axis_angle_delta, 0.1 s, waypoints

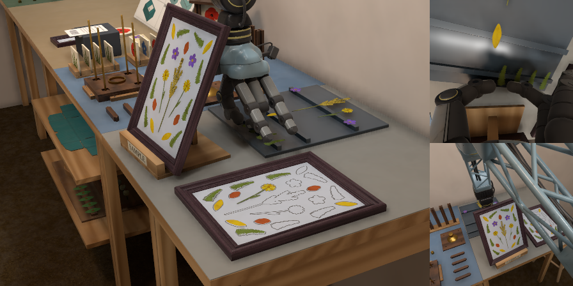R 715 87 23, 2 -12 -99, 20 -97 12, 20, tips 0 -23 158, 30 122 160, 0 20 161, -30 123 159. Camera 252 -1013 560, 30 85 -44, 93 -36 -4

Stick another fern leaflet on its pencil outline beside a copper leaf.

position: 0.0 0.0 -0.3; rotation: 0.39 -0.91 0.12 0.1; gripper: 2.0; thumb: 0.0 0.0 -0.1; index: 0.0 0.4 -0.4; middle: 0.0 0.0 -0.1; ring: 0.0 0.2 -0.2
